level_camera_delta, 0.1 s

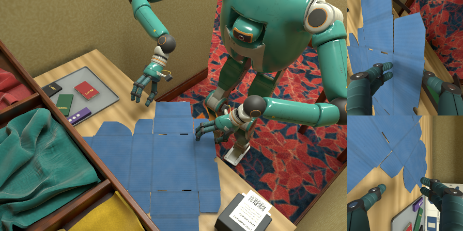R -101 827 748, -39 59 -70, -42 -79 -44, 72, tips 0 -50 145, 12 40 147, -12 40 147. L 143 892 618, -58 82 1, 82 58 1, 53, tips 0 36 146, 12 -34 146, -12 -34 146. Base. Camera 1669, 2 77 63, 100 -2 0

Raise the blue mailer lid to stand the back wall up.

R477502498488483516489t500510500i500498500m500498500 L499470499499499501500t500499499i500500500m500500500
